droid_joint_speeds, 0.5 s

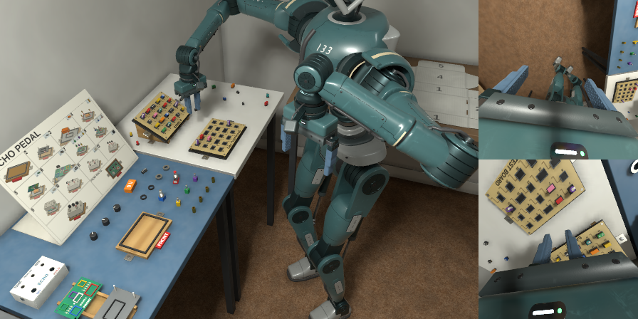R joints 95 63 -113 107 -93 72 -72, 431 -313 972, 1 0 -100, 90 43 1, 27. L joints 125 83 -93 128 -66 112 -105, 292 338 1209, 0 0 -100, 43 -90 0, 110. Torso joints 490. Base. Camera 628 986 1817, -20 -74 -65, -95 30 -4

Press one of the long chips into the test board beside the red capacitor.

[-0.13, 0.43, -0.01, -0.23, -0.04, -0.11, -0.30, 0.75, 0.00, 0.00, 0.00, 0.00, 0.00, 0.00, 0.00, 0.00, 0.000, 0.000, 0.000, 0.000]
